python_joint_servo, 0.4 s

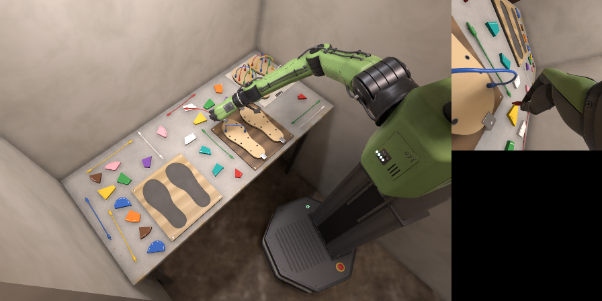R joints -28 55 75 6 13, 375 -575 81, 37 -51 -78, 89 44 14, 0, tips 15 38 125, 16 53 126, 6 45 66, -10 42 59. Torso joints 847. Base. Camera 599 144 1105, -18 -46 -87, -94 35 1
arm.servo_j([-0.481, 0.961, 1.302, 0.100, 0.230])
arm.gripper.move(0.000)
arm.move_thumb(0.015, 0.038, 0.125)
arm.move_index(0.016, 0.053, 0.126)
arm.move_middle(0.006, 0.045, 0.066)
arm.move_ring(-0.010, 0.042, 0.059)
torso.move(0.847)
base.move(0.000, 0.000, 0.000)

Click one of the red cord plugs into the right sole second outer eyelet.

arm.servo_j([-0.675, 1.097, 1.228, 0.454, 0.184])
arm.move_thumb(0.015, 0.049, 0.122)
arm.move_index(0.018, 0.042, 0.123)
arm.move_middle(0.007, 0.045, 0.066)
